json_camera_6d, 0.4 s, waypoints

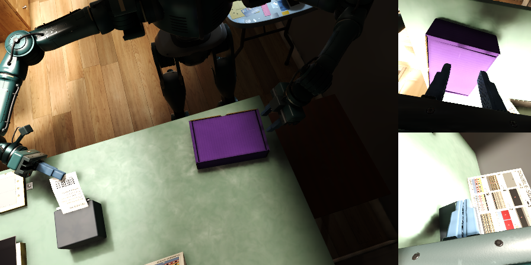R -403 123 857, 90 44 8, 8 2 -100, 0. L 206 -35 886, -36 45 82, 21 89 -40, 44. Base. Camera 1259, -6 -39 -92
{"right": {"position": [-0.403, 0.123, 0.857], "rotation": [0.436, -0.900, 0.017, 0.079, 0.019, -0.997], "gripper": 0.000}, "left": {"position": [0.206, -0.035, 0.886], "rotation": [0.910, -0.028, 0.414, 0.210, 0.892, -0.400], "gripper": 0.044}, "base": [0.000, 0.000, 0.000]}

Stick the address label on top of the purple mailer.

{"right": {"position": [-0.256, 0.060, 0.858], "rotation": [0.471, -0.882, 0.007, 0.059, 0.023, -0.998], "gripper": 0.000}, "left": {"position": [0.207, -0.035, 0.886], "rotation": [0.910, -0.028, 0.414, 0.210, 0.892, -0.401], "gripper": 0.044}, "base": [0.000, 0.000, 0.000]}
